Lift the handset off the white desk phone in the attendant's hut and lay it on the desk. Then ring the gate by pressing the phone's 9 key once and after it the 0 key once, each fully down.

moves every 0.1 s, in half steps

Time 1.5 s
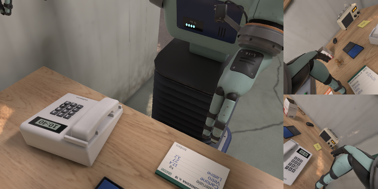C542 R438549378500600500447500415081t513490603i518589604m503590605e436521470 L534569317500600500553500585081t513510603i518411604m503410605e616541313

R502496501 L502498501m500501500
L494500508498506499500t500494501i500506501m500506500
L482502517497512500500t500489501i500511501m500512500
L467504527496522499500t500492502i500505501m500504500
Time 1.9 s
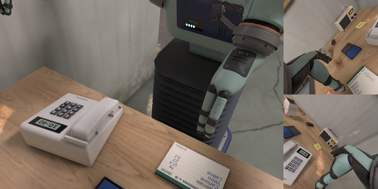C542 R438549378500600500447500415081t513490603i518589604m503590605e436521470 L531570319500600499558501581072t513503605i518419606m503418605e614541312

L455508536494530498500t500480502i500512502m500507500
L449512541494534498500t500497500i500503500m500503500
L447514543491534498500t500493500i500505500
L449512541491534498500t501482498i499512499m500508499
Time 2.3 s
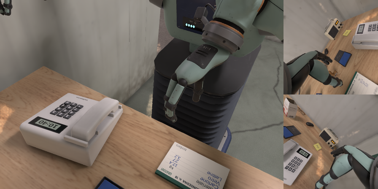C542 R437549378500600500447500415081t513490603i518589604m503590605e436521470 L519573327502600492577504564058t513494606i518425606m504422605e602546310

L449512541494534498500t500504499i500498499m500501500e441540498
L449514541494534498500t500493499i500506500m500505500
L449514541493534500500t500513499i501492499m500497500
L449514541493536500500m500498500
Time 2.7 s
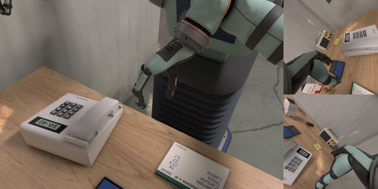C542 R437549378500600500447500415081t513490603i518589604m503590605e436521470 L507577336501599487591504541053t513492605i518427606m504425605e589553311

L450516540493536500500
L450516540493534500500t500505500
L450516540493534500500e447542517
L451518538493534500500e450544520
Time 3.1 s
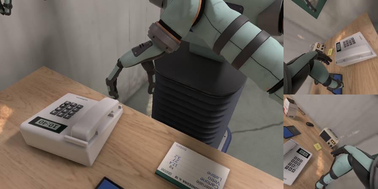C542 R437549378500600500447500415081t513490603i518589604m503590605e436521470 L497581343499598482598504519063t513499605i518423605m503423605e577560314

L451520538494534498500e453540522
L451520538494534498500
L452522537493534500500
L452528534493536500500
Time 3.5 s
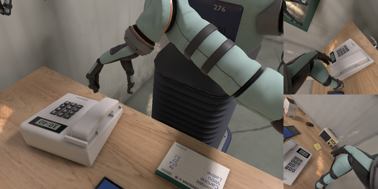C542 R437549378500600500447500415081t513490603i518589604m503590605e436521470 L484587352495597477599502489063t513499605i518423605m503423605e567567319

L454532531493536500500
L463532522493530500500
L476526512494522501500
L488518506497514500500
